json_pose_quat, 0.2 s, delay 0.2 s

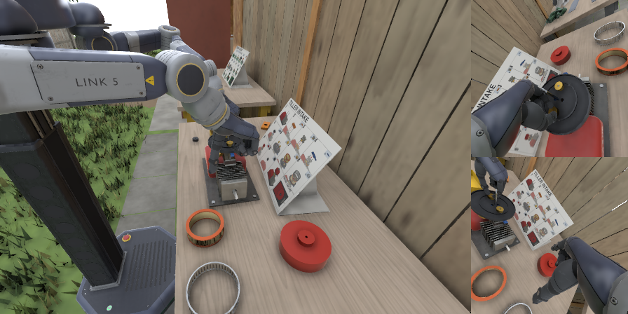R 464 -291 324, 0 1 -100, 91 42 0, 71, tips 15 -12 123, 15 104 124, 6 44 75, -10 40 68, -21 38 64. L 503 42 227, 0 0 -100, -62 78 0, 1, tips 16 -36 123, 16 -59 124, 7 -44 66, -10 -42 59, -21 -40 54. Base. Camera 380 -688 606, 18 81 -56, 98 -21 1
{"right": {"position": [0.464, -0.291, 0.324], "rotation": [0.001, -0.538, -0.843, -0.003], "gripper": 0.071, "thumb": [0.015, -0.012, 0.123], "index": [0.015, 0.104, 0.124], "middle": [0.006, 0.044, 0.075], "ring": [-0.010, 0.040, 0.068], "little": [-0.021, 0.038, 0.064]}, "left": {"position": [0.503, 0.042, 0.227], "rotation": [0.002, -0.328, 0.945, 0.000], "gripper": 0.001, "thumb": [0.016, -0.036, 0.123], "index": [0.016, -0.059, 0.124], "middle": [0.007, -0.044, 0.066], "ring": [-0.010, -0.042, 0.059], "little": [-0.021, -0.040, 0.054]}, "base": [0.000, 0.000, 0.000]}

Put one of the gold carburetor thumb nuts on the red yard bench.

{"right": {"position": [0.465, -0.291, 0.324], "index": [0.015, 0.106, 0.124], "middle": [0.006, 0.043, 0.074], "ring": [-0.010, 0.040, 0.066], "little": [-0.021, 0.039, 0.061]}, "left": {"position": [0.504, 0.042, 0.225], "gripper": 0.010, "thumb": [0.015, -0.028, 0.124], "index": [0.015, -0.065, 0.126], "middle": [0.006, -0.044, 0.073], "ring": [-0.010, -0.040, 0.065], "little": [-0.021, -0.039, 0.058]}}
